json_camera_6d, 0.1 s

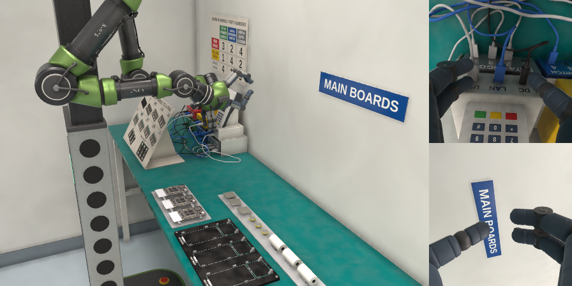R 120 -183 1230, 92 -31 24, -18 -88 -43, 21, tips 0 -20 129, 12 18 131, -12 19 131. L -30 -83 1861, 6 91 40, -39 -35 85, 62, tips 0 40 146, 12 -38 147, -12 -39 147. Base. Camera 1557, 0 -93 -38
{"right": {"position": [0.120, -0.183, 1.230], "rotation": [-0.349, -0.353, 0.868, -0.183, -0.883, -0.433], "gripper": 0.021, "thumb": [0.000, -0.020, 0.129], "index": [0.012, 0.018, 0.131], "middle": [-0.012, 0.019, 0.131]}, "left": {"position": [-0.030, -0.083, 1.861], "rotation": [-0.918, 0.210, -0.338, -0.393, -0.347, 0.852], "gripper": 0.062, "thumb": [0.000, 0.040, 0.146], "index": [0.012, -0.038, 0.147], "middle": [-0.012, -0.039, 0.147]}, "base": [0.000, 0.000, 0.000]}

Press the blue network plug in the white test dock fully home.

{"right": {"position": [0.120, -0.183, 1.230], "rotation": [-0.349, -0.352, 0.868, -0.183, -0.883, -0.432], "gripper": 0.021, "thumb": [0.000, -0.020, 0.129], "index": [0.012, 0.018, 0.131], "middle": [-0.012, 0.019, 0.131]}, "left": {"position": [-0.030, -0.083, 1.862], "rotation": [-0.917, 0.211, -0.337, -0.393, -0.348, 0.851], "gripper": 0.041, "thumb": [0.000, 0.028, 0.146], "index": [0.012, -0.026, 0.147], "middle": [-0.012, -0.027, 0.147]}, "base": [0.000, 0.000, 0.000]}
